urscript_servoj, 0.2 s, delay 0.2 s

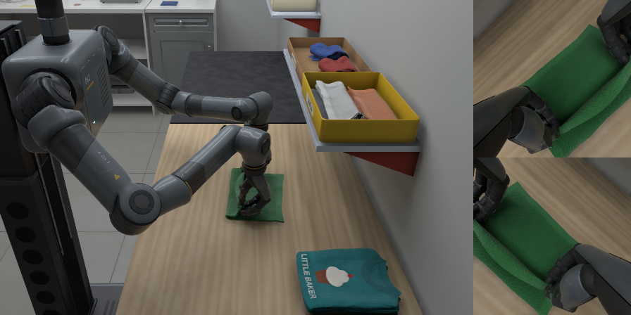R joints 38 33 -47 99 51 -95 55, 510 -76 36, -58 4 -81, 81 4 -58, 0, tips 18 44 121, 24 58 125, 6 57 125, -13 50 121. L joints 34 25 -35 92 43 -101 35, 526 111 35, -59 5 -80, -79 17 59, 0, tips 18 -45 121, 25 -58 125, 6 -56 124, -13 -51 121. Torso joints 681. Base. Camera 477 -1061 782, 1 86 -51, 100 -1 0
servoj([0.6707, 0.5734, -0.8232, 1.7240, 0.8948, -1.6535, 0.9665]) # right
rq_move(255) # right
set_thumb([0.018, 0.044, 0.121]) # right
set_index([0.024, 0.058, 0.125]) # right
set_middle([0.006, 0.057, 0.125]) # right
set_ring([-0.013, 0.050, 0.121]) # right
servoj([0.5881, 0.4391, -0.6127, 1.6122, 0.7572, -1.7622, 0.6025]) # left
rq_move(255) # left
set_thumb([0.018, -0.045, 0.121]) # left
set_index([0.025, -0.058, 0.125]) # left
set_middle([0.006, -0.056, 0.124]) # left
set_ring([-0.013, -0.051, 0.121]) # left
set_torso([0.681])
set_base([0.000, 0.000, 0.0000])

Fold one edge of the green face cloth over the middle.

servoj([0.6474, 0.5844, -0.8221, 1.7726, 0.8823, -1.6628, 0.9969]) # right
set_thumb([0.019, 0.056, 0.116]) # right
set_index([0.024, 0.046, 0.121]) # right
set_middle([0.006, 0.052, 0.122]) # right
set_ring([-0.013, 0.055, 0.121]) # right
servoj([0.5775, 0.4459, -0.6128, 1.6376, 0.7448, -1.7564, 0.6088]) # left
set_thumb([0.019, -0.056, 0.116]) # left
set_index([0.024, -0.047, 0.120]) # left
set_middle([0.006, -0.052, 0.122]) # left
set_ring([-0.013, -0.055, 0.121]) # left
set_base([0.000, 0.000, 0.0001])
